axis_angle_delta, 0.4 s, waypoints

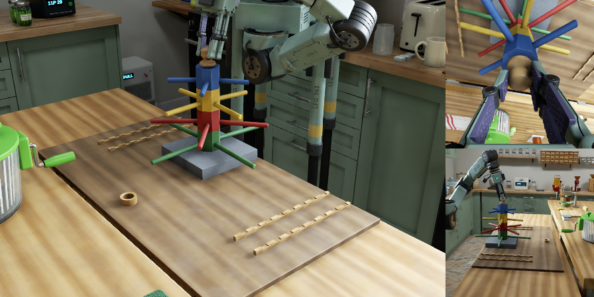R 560 -38 300, 28 -7 -96, 24 97 0, 29. Base. Camera 1686 476 621, -83 -35 -43, -39 92 -1

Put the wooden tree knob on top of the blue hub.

position: 0.0 0.0 -0.4; gripper: 2.0
base: 0.0 0.0 0.0
